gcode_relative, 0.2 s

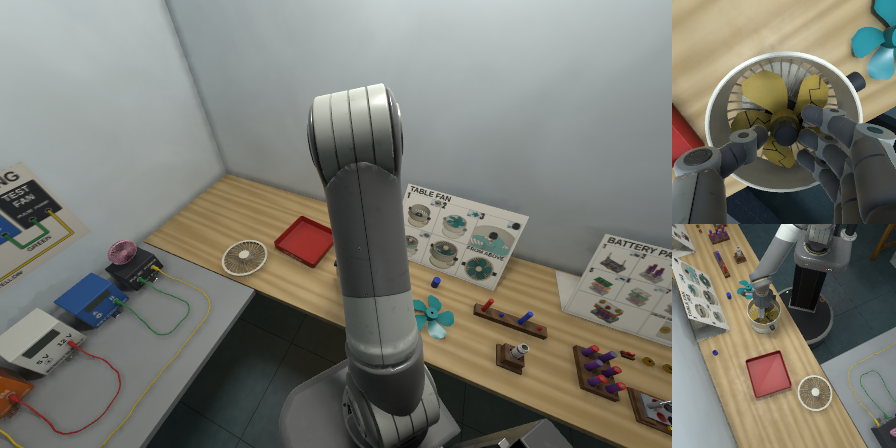R 428 -203 155, -6 0 -100, -100 -8 6, 36, tips 0 -31 176, 30 28 178, 0 28 178, -30 28 178. Base. Head -27 46. Camera 12 121 890, 62 -31 -72, -45 -89 0

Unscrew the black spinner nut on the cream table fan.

G91 G1 X0.0 Y-0.4 Z0.2 A0.0 B0.0 C-14.8 S21.7
M100 (thumb) 0.0 2.7 0.0
M100 (index) 0.0 -0.5 0.0
M100 (middle) 0.0 -3.4 0.0
M100 (ring) 0.0 -2.4 0.0
